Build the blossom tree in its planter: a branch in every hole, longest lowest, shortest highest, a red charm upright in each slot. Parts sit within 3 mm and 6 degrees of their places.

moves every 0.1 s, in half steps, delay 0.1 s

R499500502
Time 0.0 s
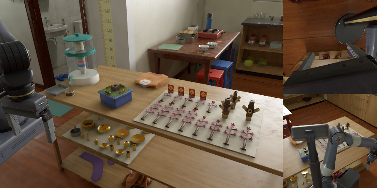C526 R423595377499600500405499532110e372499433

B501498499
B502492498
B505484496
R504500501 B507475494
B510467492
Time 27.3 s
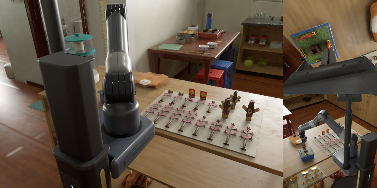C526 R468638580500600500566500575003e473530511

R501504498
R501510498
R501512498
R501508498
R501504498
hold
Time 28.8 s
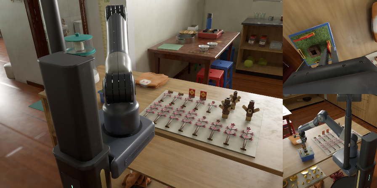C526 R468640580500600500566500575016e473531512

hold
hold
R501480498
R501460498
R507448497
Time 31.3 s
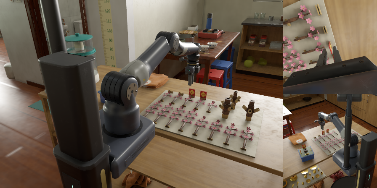C526 R579648576500600500551500586022e531563511

R506500499
hold
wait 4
R498498499
hold
hold
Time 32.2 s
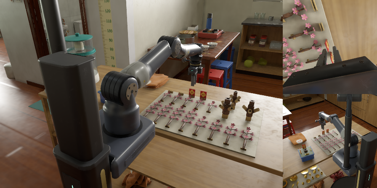C526 R582648577500600500551500586022e533567511

hold
R495514489
R491530482
R493536485498500499500
R496532492
R498530496
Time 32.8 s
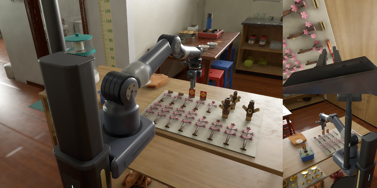C526 R581654574501600500551500586022e532566511

R499526497
R499516497
hold
hold
R498498499500500500478
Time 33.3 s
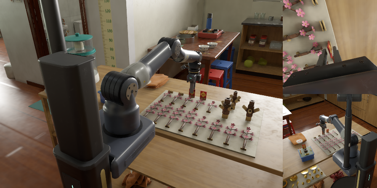C526 R580660574501600499551500586022e533569511

hold
hold
hold
hold
hold
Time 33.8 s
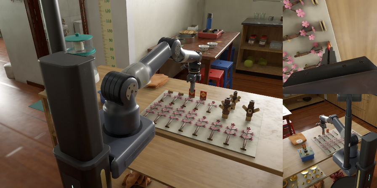C526 R580660574501600499551500586003e533569511

hold
hold
R501498498
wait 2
R499498497
hold
R499496497
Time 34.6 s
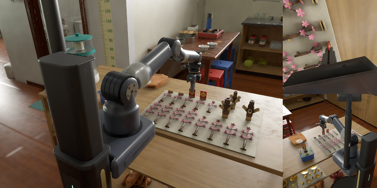C526 R581660574501600499551500586003e533569511

R500484500
R500470500
R500454500
R495444497
R473448493
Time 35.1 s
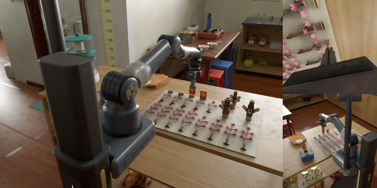C526 R581652574501600500551500586003e532566511

R445458491
R413464486500502500500
R389466481
R378466479499504502500
R374468478499506502500
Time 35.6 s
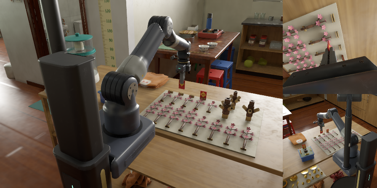C526 R559642571501600500552500586003e522544508

R374472478499506502500
R371472479499506502500
R376474480502506501500
R377474481502508501500
R376476480499508502500
